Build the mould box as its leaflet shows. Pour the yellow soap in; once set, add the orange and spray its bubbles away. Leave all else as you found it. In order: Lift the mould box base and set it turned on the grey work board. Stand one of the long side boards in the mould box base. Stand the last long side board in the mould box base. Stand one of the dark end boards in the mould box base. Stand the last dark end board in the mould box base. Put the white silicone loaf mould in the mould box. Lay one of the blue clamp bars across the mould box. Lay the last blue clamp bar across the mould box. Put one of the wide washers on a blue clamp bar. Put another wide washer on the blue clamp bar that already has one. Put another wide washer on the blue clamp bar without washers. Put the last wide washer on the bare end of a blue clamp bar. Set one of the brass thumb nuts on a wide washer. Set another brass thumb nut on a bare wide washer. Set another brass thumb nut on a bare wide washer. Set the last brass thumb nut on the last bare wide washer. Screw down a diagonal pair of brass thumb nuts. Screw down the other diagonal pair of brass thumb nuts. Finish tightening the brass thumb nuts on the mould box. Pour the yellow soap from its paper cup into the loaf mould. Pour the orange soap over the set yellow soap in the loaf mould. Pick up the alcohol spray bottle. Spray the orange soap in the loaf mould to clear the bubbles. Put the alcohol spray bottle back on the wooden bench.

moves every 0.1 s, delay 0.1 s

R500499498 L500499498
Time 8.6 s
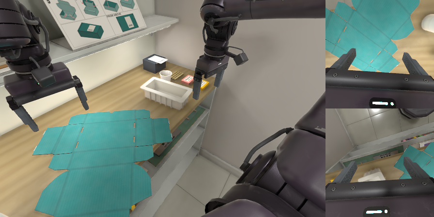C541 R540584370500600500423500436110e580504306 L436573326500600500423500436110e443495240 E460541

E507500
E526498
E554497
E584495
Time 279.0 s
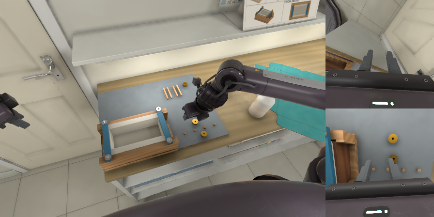C554 R531646345484595525593506537038e610567299 L381619323496599516428486568032e373541239 E484554

R522513501499502495500
R512507500499501497500
R505502500
hold
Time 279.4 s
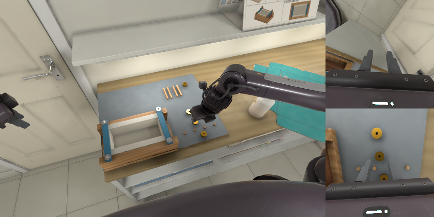C554 R540652346491597524594501534038e611567297 L381619323496599516428486568032e373541239 E484554

hold
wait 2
R499500499
R498500499
hold
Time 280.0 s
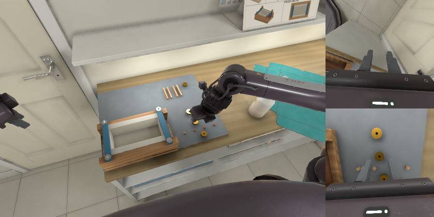C554 R539652346491597524594500534038e611567298 L381619323496599516428486568032e373541239 E484554

hold
hold
R500507501
R499515503
R499518504
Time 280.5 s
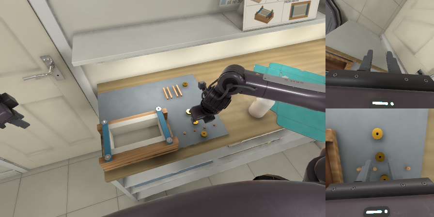C554 R539653346491597524594500534038e611568298 L381619323496599516428486568032e373541239 E484554

R499517503
R499514502
R500512502501500500500
R500507501
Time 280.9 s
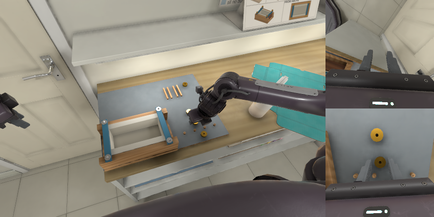C554 R538661348491597524594500534038e609571299 L381619323496599516428486568032e373541239 E484554

hold
hold
R501499499500500500496
hold
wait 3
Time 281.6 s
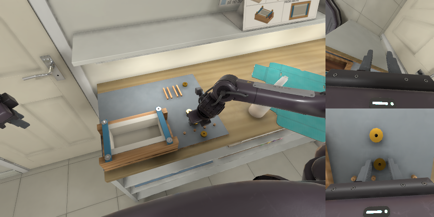C554 R538663349491597525594500534038e608572299 L381619323496599516428486568032e373541239 E484554

R500499499500500500496
hold
R500499499500500500496
hold
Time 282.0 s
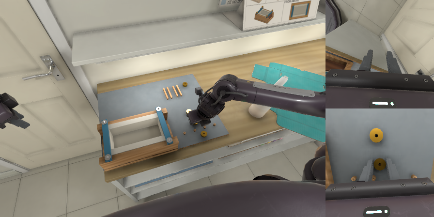C554 R538662349491597525594500534030e608572299 L381619323496599516428486568032e373541239 E484554

R501499499500500500496
hold
R500499499500500500496
R500498499
R500494500
R500488500
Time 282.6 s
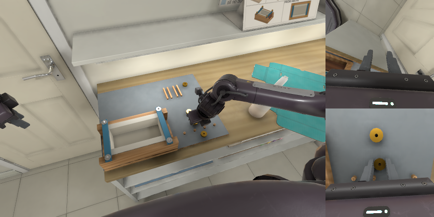C554 R538662348491597524594500534027e608572299 L381619323496599516428486568032e373541239 E484554

R500484499
R501483498
R501486499
R501489500
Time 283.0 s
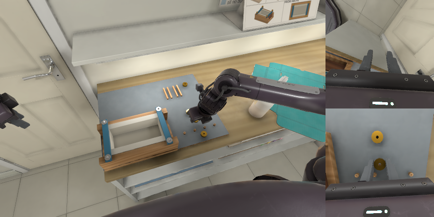C554 R538656348491597524594500534027e609570299 L381619323496599516428486568032e373541239 E484554

R500494499
hold
hold
hold
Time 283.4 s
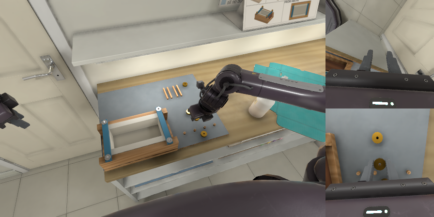C554 R538654349491597524594500534027e609569299 L381619323496599516428486568032e373541239 E484554

hold
R493493497499496504500
R483485496497492509500
R472477494496488512500
R463471492496484513500e497494506
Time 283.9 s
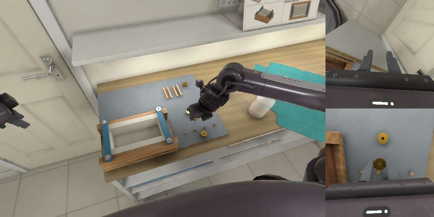C554 R534651348484596521592507539027e610568299 L381619323496599516428486568032e373541239 E484554

R456470491497483513500
R452472491498483512500
R451476490500483509500
R450479491502483507500
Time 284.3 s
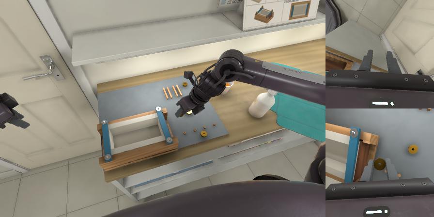C554 R516638345462592510576525560027e607567302 L381619323496599516428486568032e373541239 E484554

R450483492503484505500
R449486492504484504500
R449491492505483502500
R449495493506483500500
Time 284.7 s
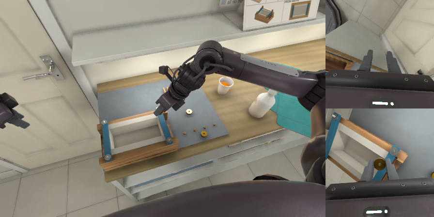C554 R493631341453588502556528578027e595570312 L381619323496599516428486568032e373541239 E484554

R449498493507483498500e450497524
R450500493508482496500
R451502494509481494500
R452504493509481493500
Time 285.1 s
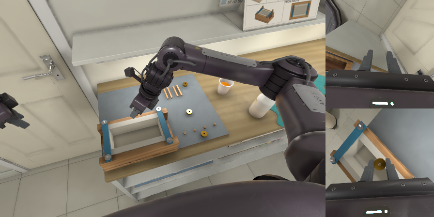C554 R470630338455590499533518593027e573569322 L381619323496599516428486568032e373541239 E484554

R456504493508481491500
R463503493507482490500e437480501
R474500494506486492500e450477498
R485499496504491495500e466482497
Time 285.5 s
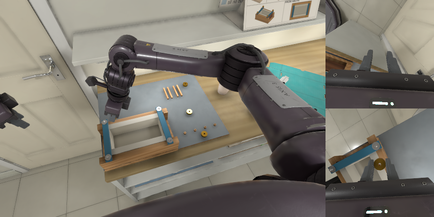C554 R451632336469595498506504600027e545563326 L382619322496599516428486568032e374541239 E484554

R494499497502495498500
hold
R503499500500500500500
R502499500
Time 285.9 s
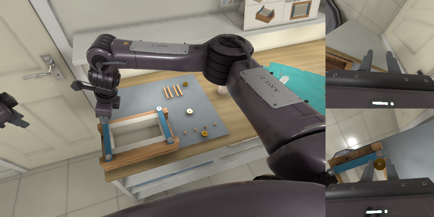C554 R446632335474596499497500600027e537558325 L382618323496599516428486568032e374540239 E484554

hold
R500499498
R499500498
R498500499
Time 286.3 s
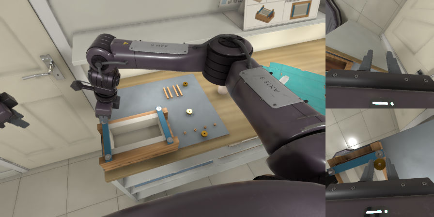C554 R446632335474597499497500600027e537558325 L382618323496599516428486568032e374540239 E484554

R497501499
R497501499
R497501499
R496501499
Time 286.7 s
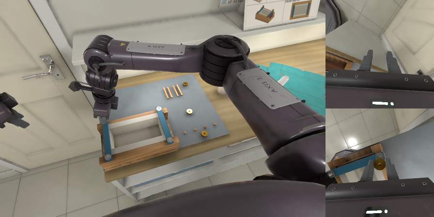C554 R444633335474597499497500600027e535558325 L382618323496599516428486568032e374540239 E484554

R496501499
R497501499
R498502499
R500503499
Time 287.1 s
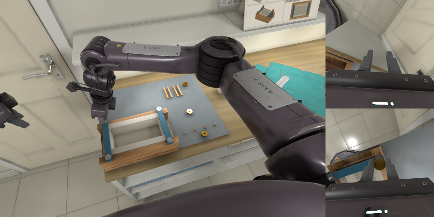C554 R442634335474597499497500600027e533558324 L382618323496599516428486568032e374540239 E484554

R501504499
R501504499
R502504499
R502504499
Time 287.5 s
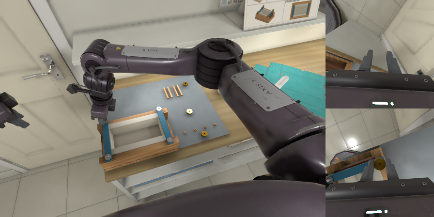C554 R441636335474597499497500600027e532559324 L382618323496599516428486568032e374540239 E484554

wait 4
R502499499
hold
hold
R502500499500500500512
hold
hold
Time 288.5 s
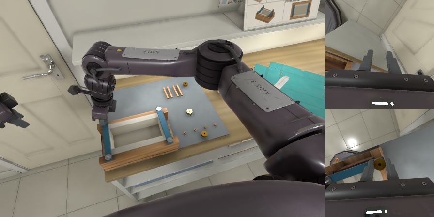C554 R441637335474597499497500600026e532560324 L382618323496599516428486568032e374540239 E484554

hold
hold
hold
R503493499
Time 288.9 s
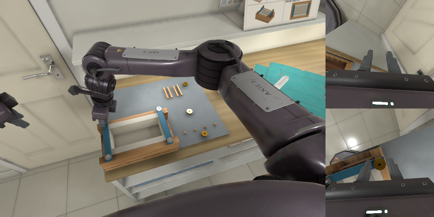C554 R442637335474597499497500600038e532560324 L382618323496599516428486568032e374540239 E484554

R505485499
R508480500500501500500
R510479500500502501500
R516483502500504503500e517488506
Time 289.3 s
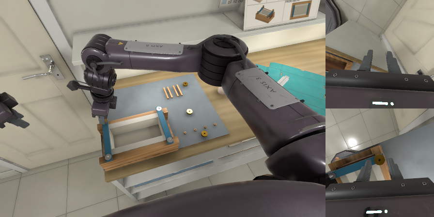C554 R444631335474596500498500600038e534557324 L382618323496599516428486568032e374540239 E484554

R525490505499507504500e532492506
R536495508499509505500
R544497510498510505500
R548499511498510504500
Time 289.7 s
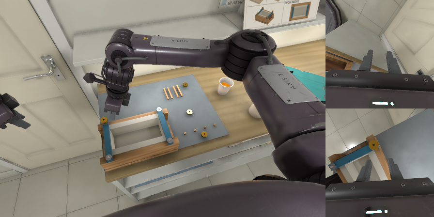C554 R456628338468595502509501600038e549556327 L382620323496599516428486568032e374541239 E484554

R548501511499509504500
R548503511499508503500
R549504512498508502500
R548506513498509501500
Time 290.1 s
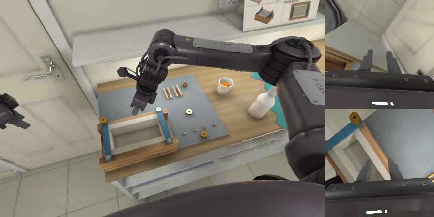C554 R477629344463593505523504597038e572559325 L381619322496599516428486568032e373541239 E484554

R548509513499509501500
R548511514499509500500
R548513514499509500500
R547516514499510499500
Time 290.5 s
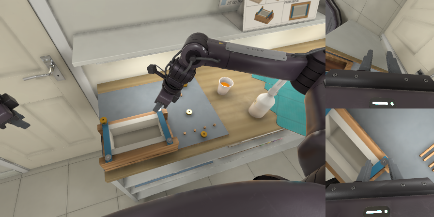C554 R497633350463593508536506593038e589561317 L381619323496599516428486568032e373541239 E484554

R546518515499510498500
R545521515499511496500
R544524513499512495500
R542524511500511494500
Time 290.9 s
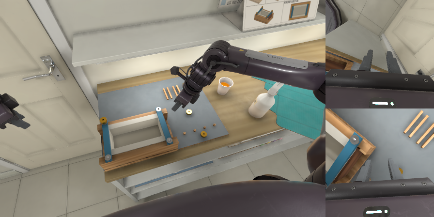C554 R517642357469594512551506586038e600562310 L381619323496599516428486568032e373541239 E484554

R539522508501510494500
R531517505501508495500
R522511502500506496500
R513505501
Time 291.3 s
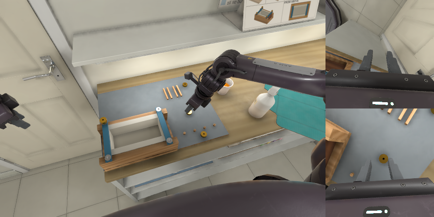C554 R533651360478596516563501578038e604563306 L381619323496599516428486568032e373541239 E484554

R505502500501501499500
hold
hold
hold
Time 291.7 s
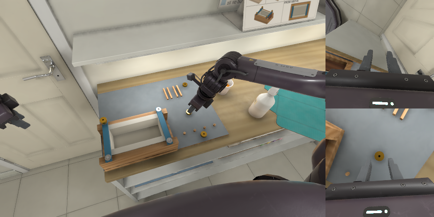C554 R535652361480596517564500576038e605563305 L381619323496599516428486568032e373541239 E484554

hold
hold
R499499499
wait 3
R499507501
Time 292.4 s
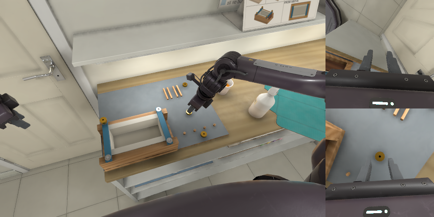C554 R535652361480596517564500577038e605563305 L381619323496599516428486568032e373541239 E484554

R498515502
R497518502
R497516502
R497515501
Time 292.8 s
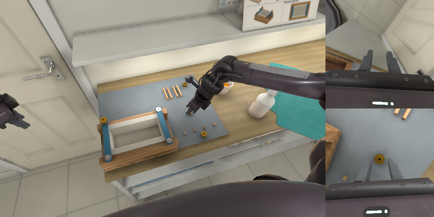C554 R534657362480596517564500577038e603566307 L381619323496599516428486568032e373541239 E484554

R498512501500500500500
R499506500
hold
hold
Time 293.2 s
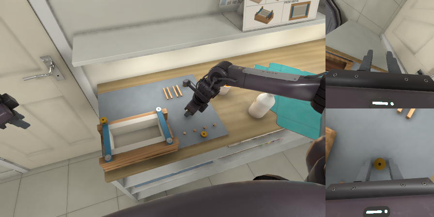C554 R532663363480597517564500577038e601568308 L381619323496599516428486568032e373541239 E484554

R501500499500500500496
hold
R500499499
hold
hold
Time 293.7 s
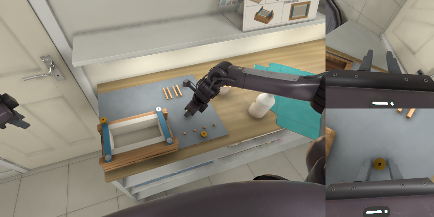C554 R533663363480597516564500577038e601568308 L381619323496599516428486568032e373541239 E484554

R501499499500500500496
hold
R500500499500500500496
R500500499
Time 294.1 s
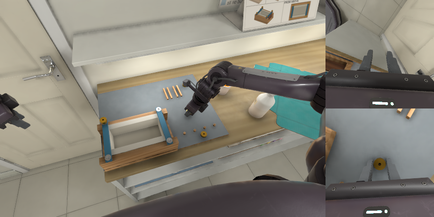C554 R533663363480597516564500577030e601568308 L381619323496599516428486568032e373541239 E484554

R500499499500500500496
R501499499
R501499499500500500496
R501498499
R500493499
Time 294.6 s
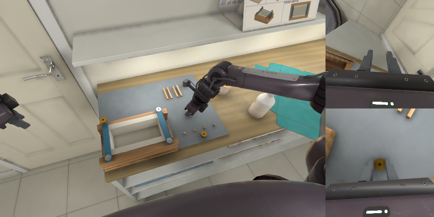C554 R533663362480597516564500577026e601568308 L381619323496599516428486568032e373541239 E484554

R500488500
R500485499
R500483499
R501485499
